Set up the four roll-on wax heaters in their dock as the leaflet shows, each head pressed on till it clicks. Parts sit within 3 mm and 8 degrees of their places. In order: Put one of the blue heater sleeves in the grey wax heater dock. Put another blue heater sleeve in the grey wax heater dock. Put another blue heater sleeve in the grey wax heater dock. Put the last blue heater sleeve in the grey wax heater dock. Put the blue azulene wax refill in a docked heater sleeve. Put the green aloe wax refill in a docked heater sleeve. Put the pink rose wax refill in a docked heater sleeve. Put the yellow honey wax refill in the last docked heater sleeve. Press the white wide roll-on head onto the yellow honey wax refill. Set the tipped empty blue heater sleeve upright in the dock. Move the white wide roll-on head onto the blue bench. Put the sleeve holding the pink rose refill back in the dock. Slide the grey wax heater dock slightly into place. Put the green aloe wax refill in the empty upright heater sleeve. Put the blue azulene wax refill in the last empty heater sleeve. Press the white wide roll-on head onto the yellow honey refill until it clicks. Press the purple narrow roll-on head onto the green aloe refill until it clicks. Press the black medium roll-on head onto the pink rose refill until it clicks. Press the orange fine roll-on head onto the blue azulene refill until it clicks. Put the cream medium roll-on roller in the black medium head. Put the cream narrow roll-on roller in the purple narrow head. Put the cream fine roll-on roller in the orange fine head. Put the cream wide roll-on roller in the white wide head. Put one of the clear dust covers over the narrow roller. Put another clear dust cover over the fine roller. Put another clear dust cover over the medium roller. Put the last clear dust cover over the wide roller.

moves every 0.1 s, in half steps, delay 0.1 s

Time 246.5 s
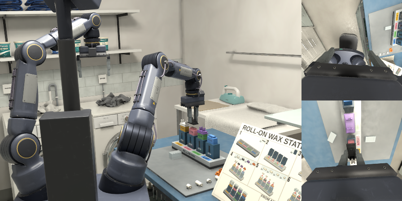C512 R550616654500600500410500456023e504536593 L439547613500600500599500511110e390518559

hold
hold
hold
hold
R498504496500500502500
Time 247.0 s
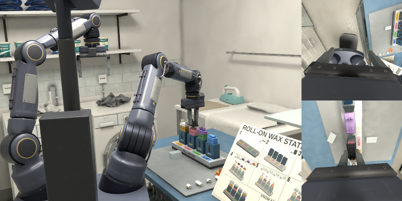C512 R549617654501600500410500456023e504536594 L438547613500600500599500511110e390518559

R498510496
R500516496
R498520498
R498524498
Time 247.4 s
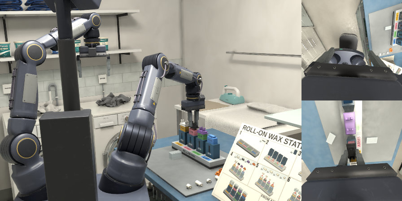C512 R550620654500600500410500456023e505537594 L438547613500600500599500511110e390518559

R498530498
R498536498
R498536498
R498534498
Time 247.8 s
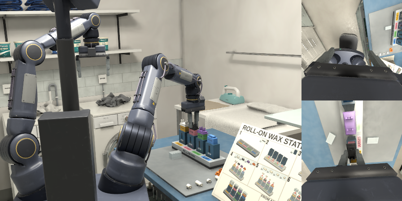C512 R550622654500600501410500456024e505538595 L438548613500600500599500511110e390518559

R498528496
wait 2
R498520496
R498510496
R498492496
